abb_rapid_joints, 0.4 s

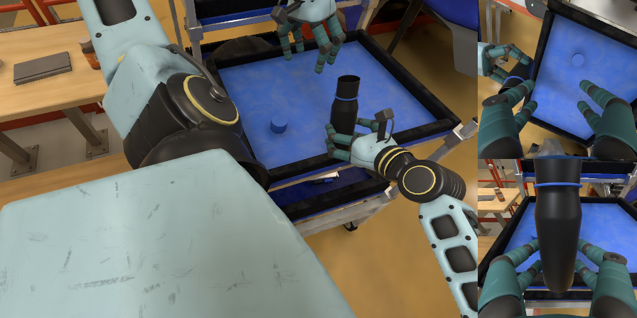R joints 60 -14 -82 60 87 -30 54, 411 342 1079, 1 89 -45, 100 0 2, 45, tips 19 -30 130, 19 32 131, -19 32 131, -19 -29 131. L joints 49 112 -42 111 -66 83 117, 359 467 1202, 14 -15 -98, -35 91 -19, 64, tips 19 40 131, 19 -40 131, -19 -40 131, -19 40 131. Torso joints 837. Camera 74 70 1524, 17 52 -84, 95 -31 0
T_ROB_R: MoveAbsJ [60.2,-14.5,-81.5,60.4,87.4,-30.3,54.2], vmax, fine, tool0;
T_ROB_R: g_MoveTo 45.1;
T_ROB_R: Set_thumb [18.6,-29.6,130.3];
T_ROB_R: Set_index [18.6,31.7,131.0];
T_ROB_R: Set_middle [-18.6,32.1,131.1];
T_ROB_R: Set_ring [-18.6,-29.1,130.5];
T_ROB_L: MoveAbsJ [48.8,112.0,-42.4,110.7,-65.8,83.5,116.6], vmax, fine, tool0;
T_ROB_L: g_MoveTo 64.3;
T_ROB_L: Set_thumb [19.1,40.0,130.6];
T_ROB_L: Set_index [18.6,-40.4,131.1];
T_ROB_L: Set_middle [-18.6,-40.0,131.0];
T_ROB_L: Set_ring [-18.6,40.3,131.1];
Set_torso [837.2];

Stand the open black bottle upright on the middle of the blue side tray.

T_ROB_R: MoveAbsJ [60.3,-14.4,-81.5,60.6,87.4,-30.3,54.4], vmax, fine, tool0;
T_ROB_R: g_MoveTo 30.2;
T_ROB_R: Set_thumb [18.5,2.5,118.3];
T_ROB_R: Set_index [18.6,-17.3,104.0];
T_ROB_R: Set_middle [-18.6,-16.9,104.1];
T_ROB_R: Set_ring [-18.6,16.9,106.5];
T_ROB_L: MoveAbsJ [52.0,102.5,-37.8,109.4,-63.9,85.5,107.6], vmax, fine, tool0;
T_ROB_L: g_MoveTo 64.4;
T_ROB_L: Set_index [18.6,-40.6,131.1];
T_ROB_L: Set_middle [-18.6,-40.1,131.0];
T_ROB_L: Set_ring [-18.6,40.3,131.2];
